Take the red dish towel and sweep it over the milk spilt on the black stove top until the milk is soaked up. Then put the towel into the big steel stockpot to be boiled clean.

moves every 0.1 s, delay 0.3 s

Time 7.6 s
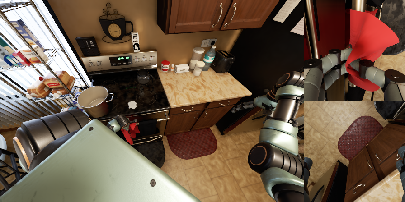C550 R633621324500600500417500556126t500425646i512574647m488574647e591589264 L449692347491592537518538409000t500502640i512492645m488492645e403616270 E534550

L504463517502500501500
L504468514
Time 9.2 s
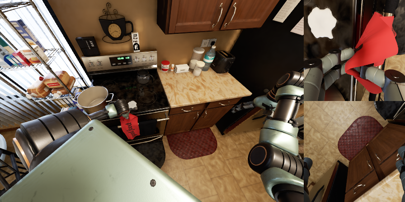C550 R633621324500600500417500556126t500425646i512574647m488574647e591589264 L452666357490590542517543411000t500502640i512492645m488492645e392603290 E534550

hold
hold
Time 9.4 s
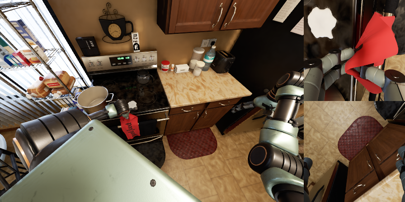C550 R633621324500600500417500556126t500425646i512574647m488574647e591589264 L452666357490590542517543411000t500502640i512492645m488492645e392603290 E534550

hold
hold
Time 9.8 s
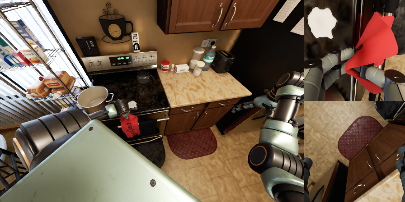C550 R633621324500600500417500556126t500425646i512574647m488574647e591589264 L452666357490590542517543411000t500502640i512492645m488492645e392603290 E534550

hold
hold
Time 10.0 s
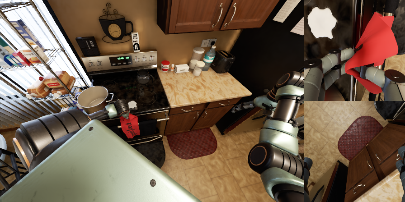C550 R633621324500600500417500556126t500425646i512574647m488574647e591589264 L452666357490590542517543411000t500502640i512492645m488492645e392603290 E534550

hold
hold
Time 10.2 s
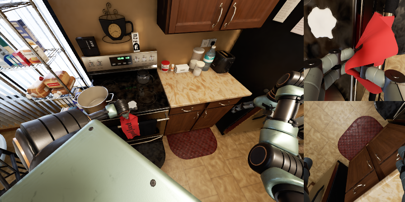C550 R633621324500600500417500556126t500425646i512574647m488574647e591589264 L452666357490590542517543411000t500502640i512492645m488492645e392603290 E534550

hold
hold
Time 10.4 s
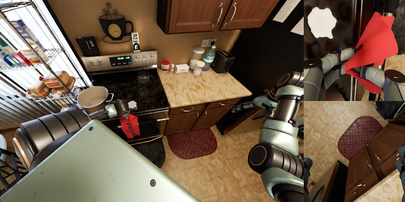C550 R633621324500600500417500556126t500425646i512574647m488574647e591589264 L452666357490590542517543411000t500502640i512492645m488492645e392603290 E534550

hold
hold
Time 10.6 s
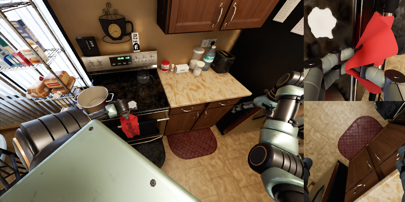C550 R633621324500600500417500556126t500425646i512574647m488574647e591589264 L452666357490590542517543411000t500502640i512492645m488492645e392603290 E534550

hold
hold
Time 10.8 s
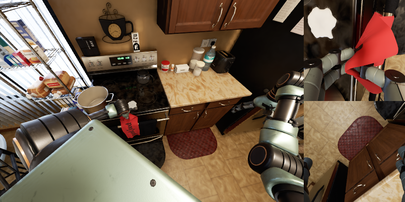C550 R633621324500600500417500556126t500425646i512574647m488574647e591589264 L452666357490590542517543411000t500502640i512492645m488492645e392603290 E534550

hold
L501504511501500500500
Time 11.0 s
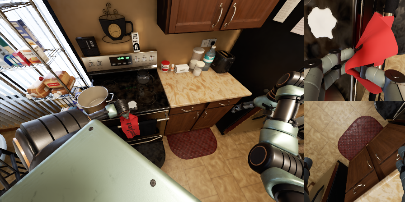C550 R633621324500600500417500556126t500425646i512574647m488574647e591589264 L452666357490590542517543411000t500502640i512492645m488492645e392603290 E534550

L501506522502500500500
L502508531503500499500
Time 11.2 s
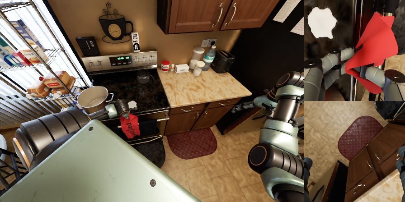C550 R633621324500600500417500556126t500425646i512574647m488574647e591589264 L452666357490590542517543411000t500502640i512492645m488492645e392603290 E534550

L503509535503500499500
L503509537504500499500
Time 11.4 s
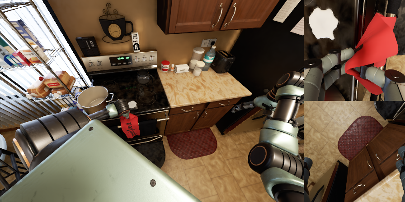C550 R633621324500600500417500556126t500425646i512574647m488574647e591589264 L452667360490590543517544412000t500502640i512492645m488492645e393604290 E534550

L502508536504501499500
L502507536504501499500
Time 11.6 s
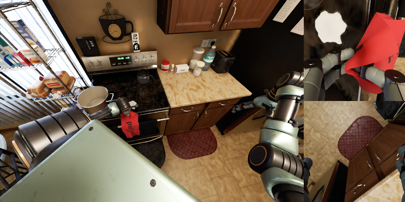C550 R633621324500600500417500556126t500425646i512574647m488574647e591589264 L452668367491589545517545413000t500502640i512492645m488492645e397607290 E534550

L501506533503500500500
L501505531502500500500
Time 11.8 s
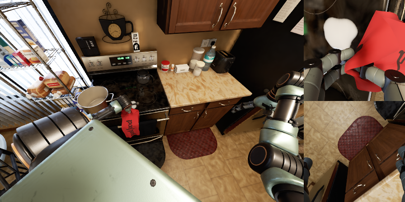C550 R633621324500600500417500556126t500425646i512574647m488574647e591589264 L453670374491588547517548414000t500502640i512492645m488492645e401611292 E534550

L501504529502500499500
L500503528502500499500
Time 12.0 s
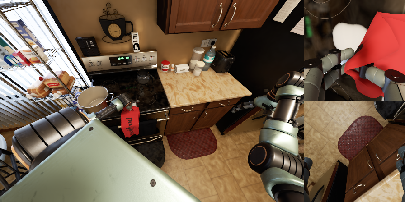C550 R633621324500600500417500556126t500425646i512574647m488574647e591589264 L453671382492587549517550415000t500502640i512492645m488492645e405613294 E534550

L499503527
L499502527501500500500
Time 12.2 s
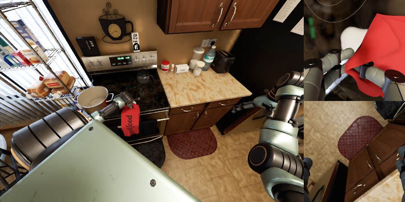C550 R633621324500600500417500556126t500425646i512574647m488574647e591589264 L454672388492586550517551415000t500502640i512492645m488492645e409615296 E534550

L499501527
L499501527501500500500
